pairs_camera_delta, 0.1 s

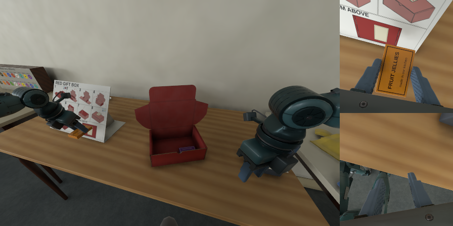R 220 166 311, 0 85 53, 96 -14 23, 39. L -417 73 528, 9 58 81, 96 15 -21, 51. Base. Camera 1245, 0 -85 -53

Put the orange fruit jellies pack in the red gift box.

R: position x=+0 y=+0 z=+0 | L: position x=+65 y=+9 z=-14 rotation rx=-1.0 ry=+9.1 rz=+6.3 grip=-4 | base forward=+0 left=+0 turn_left=+0.0
